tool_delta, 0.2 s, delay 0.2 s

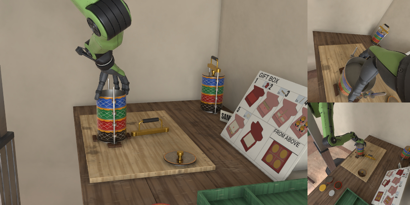R -157 336 1250, -12 99 8, 55 0 83, 96, tips 11 -26 117, 23 107 124, 2 114 125, -15 111 120. Base. Camera 1322, 1 28 96, 100 -2 0

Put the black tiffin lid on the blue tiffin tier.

R500499500500500500500t500494497i500508496m501505498r501506498 B500500500
